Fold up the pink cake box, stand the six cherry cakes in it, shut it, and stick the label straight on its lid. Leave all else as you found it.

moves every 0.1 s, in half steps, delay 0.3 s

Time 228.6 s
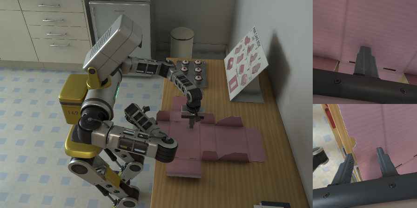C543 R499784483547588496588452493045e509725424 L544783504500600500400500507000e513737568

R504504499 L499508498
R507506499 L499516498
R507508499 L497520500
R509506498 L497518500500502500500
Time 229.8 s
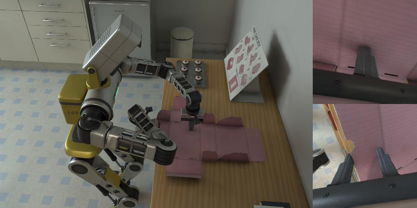C543 R501783483544590501590456493043e508723418 L544786504501600500400501508000e512738568

R548470501522496529500
R551482501521498527490
R544496502519500528500
R535512504516500528495
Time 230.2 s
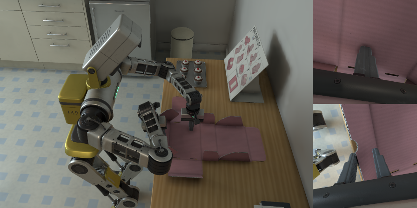C543 R506774483526595515597475492030e503717404 L544786504502600500400501508000e512738568

R522532504512500516500
R511546504504500505492
R504534502
R500512500502500499491
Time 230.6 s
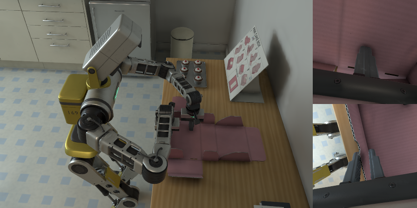C543 R515772484504596529600498492017e499719397 L544786504501600500400501508000e512738568

R497502500
R494504500
R494510500
R496516501 L497510503
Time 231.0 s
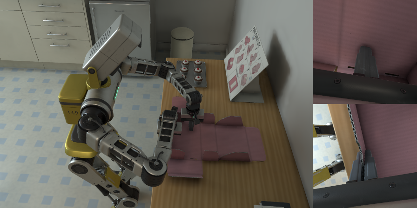C543 R515779484503595531600499492003e498723397 L544786504501600500400501508000e512738568

L504476507
L515434514500500503500
L527412516497500500500
L538420517496500501500
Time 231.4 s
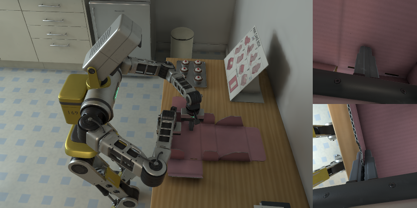C543 R515779484504595531600498492003e498723397 L544786504501600500400501508000e512738568

L560444520490500501500
L578468520483500502500e507472502
L591484519480500501500
L596488520479500500500
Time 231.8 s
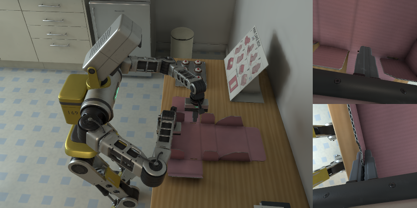C543 R515779484504595531600498492003e498723397 L549770507500600498400500508000e514731569

L596490520477500498500
L592492518480500499500
L560496511489500499500
L523500502496500498500
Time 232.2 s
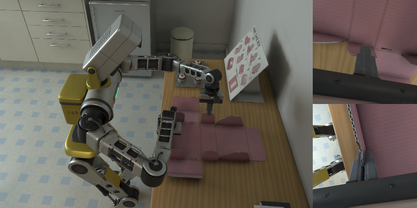C543 R515779484504595531600498492003e498723397 L571765512499598482400500508000e517725565

hold
hold
L501502502
hold
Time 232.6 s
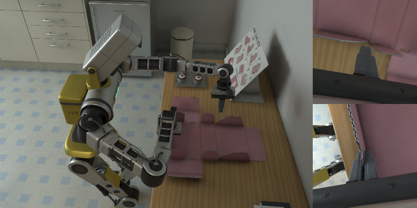C543 R515779484504595531600498492003e498723397 L581763514499597474400501508000e518723561

hold
hold
L501502502
hold
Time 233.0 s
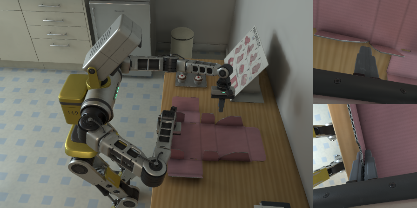C543 R515779484504595531600498492003e498723397 L581764514500597474400502508000e518723561

hold
L502502499
L500520500
L497560503500498500500
L491570505500496500500
L483540504
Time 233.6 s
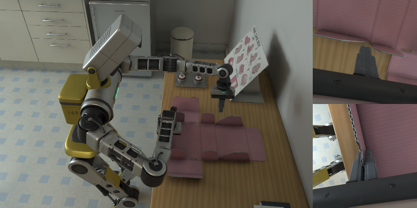C543 R515779484504595531600498492003e498723397 L581764515500597474400502508000e518723561

L476502502499498496500
L472478501499500493500e487502546
L467470502499500493500
L460470503501500492500
